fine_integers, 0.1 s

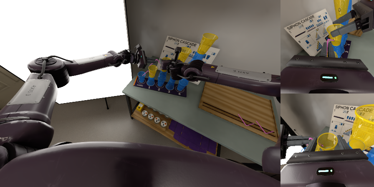R 679 -122 1026, 92 10 -37, 11 -99 0, 68. L 693 -39 1005, 32 -90 -30, -93 -24 -27, 3. Base. Camera 129 6 1419, 56 5 -83, 9 -100 0
67850,-12164,102558,-25521,-1382,-17248,6809,69280,-3922,100509,15767,-15005,14203,335,0,0,0

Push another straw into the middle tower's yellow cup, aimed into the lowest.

67842,-12142,102564,-25521,-1384,-17248,6740,69234,-4075,100407,15771,-15003,14202,35,-1,6,-1
